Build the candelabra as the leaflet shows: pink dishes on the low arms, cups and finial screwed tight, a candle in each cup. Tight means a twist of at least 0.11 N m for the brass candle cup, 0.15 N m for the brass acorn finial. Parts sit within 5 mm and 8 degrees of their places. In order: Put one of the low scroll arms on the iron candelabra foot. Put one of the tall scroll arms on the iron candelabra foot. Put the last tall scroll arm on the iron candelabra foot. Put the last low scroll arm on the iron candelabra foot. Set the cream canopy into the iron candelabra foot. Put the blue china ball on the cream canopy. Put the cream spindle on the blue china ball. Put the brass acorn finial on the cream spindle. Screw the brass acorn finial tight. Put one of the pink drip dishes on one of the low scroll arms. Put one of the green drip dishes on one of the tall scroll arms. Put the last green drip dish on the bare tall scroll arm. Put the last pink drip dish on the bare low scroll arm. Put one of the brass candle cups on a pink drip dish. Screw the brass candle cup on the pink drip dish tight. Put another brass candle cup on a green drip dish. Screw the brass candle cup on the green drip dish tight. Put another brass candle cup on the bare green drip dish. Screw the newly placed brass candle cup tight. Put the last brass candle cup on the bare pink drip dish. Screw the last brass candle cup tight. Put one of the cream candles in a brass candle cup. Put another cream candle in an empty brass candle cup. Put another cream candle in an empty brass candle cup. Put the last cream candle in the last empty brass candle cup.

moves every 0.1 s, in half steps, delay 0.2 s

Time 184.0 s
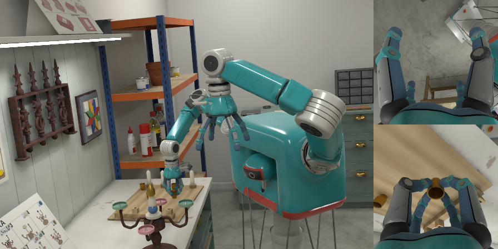C512 R466673714500600500462500408023t500482622i518500622m500518622r482500622e507578757 L516572529500600500461500592126t500573623i573500623m500427623r427500623e573552500

R432440404501440502500
R433442406500438500500
R432442404500434500500
R436440400501432502500
R444440396501430502500
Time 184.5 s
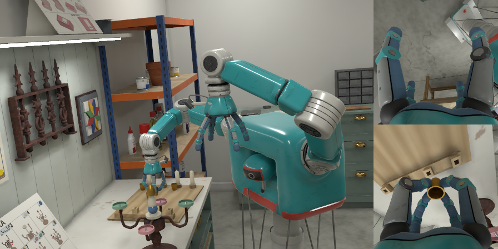C512 R447658687500600500516500401023t500482622i518500622m500518622r482500622e487586746 L516572529500600500461500592126t500573623i573500623m500427623r427500623e573553500

R455438393498428501500e442496410
R468438391498428501500
R482436389501428502500
R497436386501426502500
R512438386500426500500
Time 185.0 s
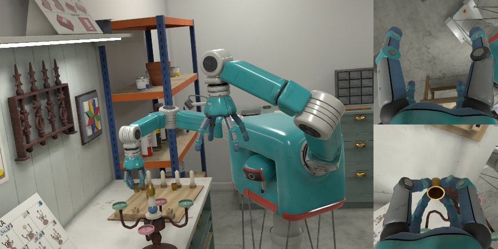C512 R433642658500600500573500432023t500482622i518500622m500518622r482500622e470587722 L516572529500600500461500592126t500573623i573500623m500427623r427500623e573553500

R523438385500428500500
R532440387498428501500e490472401
R539442388498428501500
R544444388499430503500
R546450387501432502500t500513493i481499490r519499491
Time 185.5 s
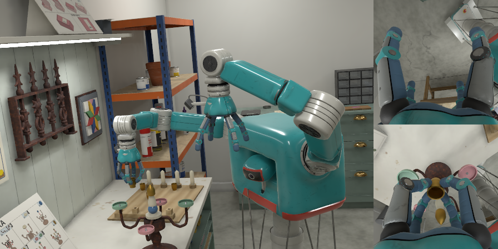C512 R437626627500600500600500494023t500482622i518500622m500518622r482500622e463582694 L516572529500600500461500592126t500573623i573500623m500427623r427500623e573553500

R544466384500436500500
R544490384500438500500
R541532396498440501500e528514405
R534570413498444501500e524534429
R520598444498450501500i481499490r519499490e510554455
